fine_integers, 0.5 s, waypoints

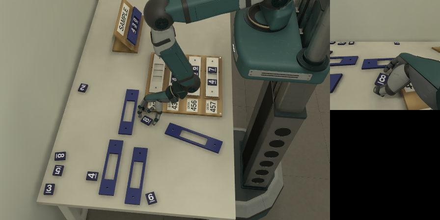R 441 120 800, 27 54 -79, 89 -45 0, 34, tips 15 12 125, 15 79 125, 7 43 74. Base. Camera 294 917 1989, 5 -58 -81, -100 -10 0
44077,11986,79978,-22906,-14161,-7774,3352,1538,1241,12471,1500,7854,12549,653,4332,7447,0,0,0

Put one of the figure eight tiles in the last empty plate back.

44091,11938,79235,-22903,-14178,-7762,822,1543,2406,12391,1618,6344,12458,656,4332,7147,-3,1,-2
